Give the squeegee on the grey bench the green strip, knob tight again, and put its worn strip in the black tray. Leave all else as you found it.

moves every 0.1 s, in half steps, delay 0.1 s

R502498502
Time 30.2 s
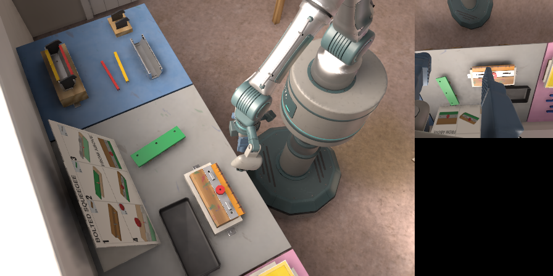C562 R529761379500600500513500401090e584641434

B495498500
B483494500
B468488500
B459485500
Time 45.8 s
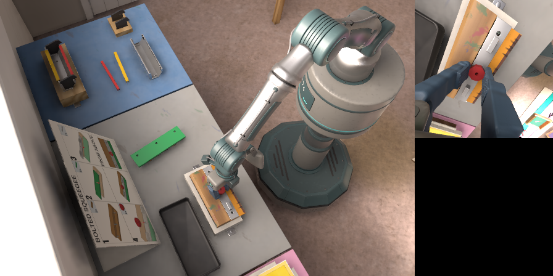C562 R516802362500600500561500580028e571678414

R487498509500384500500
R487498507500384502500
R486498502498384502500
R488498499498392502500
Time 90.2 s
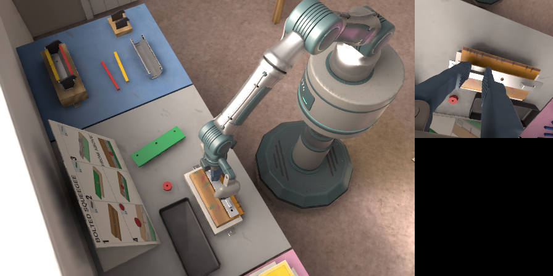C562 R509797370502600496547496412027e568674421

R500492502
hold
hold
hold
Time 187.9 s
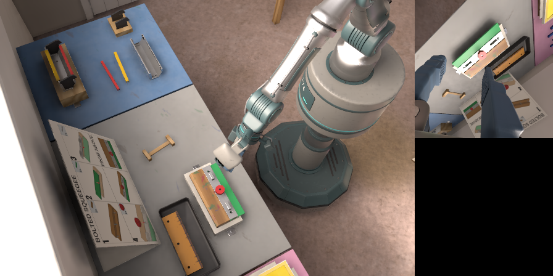C562 R518774367467589469462457418070e590650434

hold
hold
hold
hold
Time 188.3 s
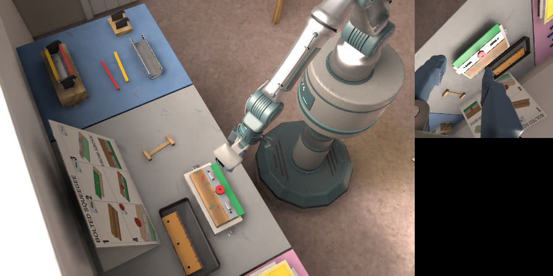C562 R518774368467589469462457418070e590650434

hold
hold
hold
hold
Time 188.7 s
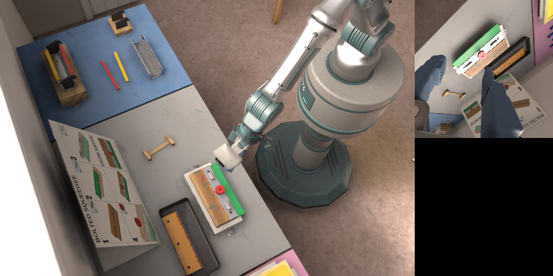C562 R518774368467589469462457418070e590650434

done
